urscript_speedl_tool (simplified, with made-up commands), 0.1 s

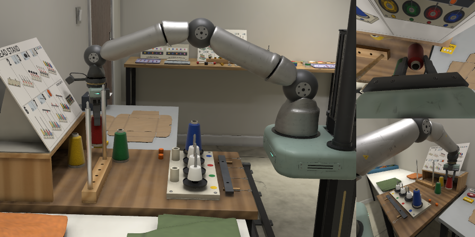R -274 425 1487, 0 100 -1, -23 1 97, 42. Camera 1353, 1 27 96, 100 -2 0

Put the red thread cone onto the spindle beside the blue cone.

speedl(in_tool([-0.101, -0.066, -0.196, -0.01, 0.02, -0.08]), a=5)
rq_move(171)
